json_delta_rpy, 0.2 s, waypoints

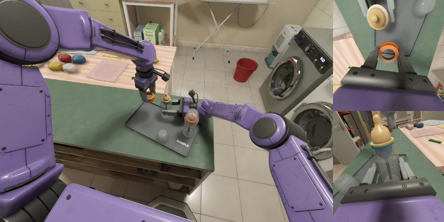R 560 138 68, -11 98 -14, 99 11 0, 55. L 546 217 149, 1 0 -100, -96 29 -1, 52. Base. Camera 122 19 620, 59 16 -79, 25 -97 0

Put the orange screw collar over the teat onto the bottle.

{"right": {"position": {"x": 0.0, "y": -0.1, "z": -0.1}, "grip": 0.52}, "left": {"position": {"x": 6.8, "y": -39.3, "z": 47.7}, "rotation": {"roll": 0.0, "pitch": 0.3, "yaw": 8.5}, "grip": 0.53}}
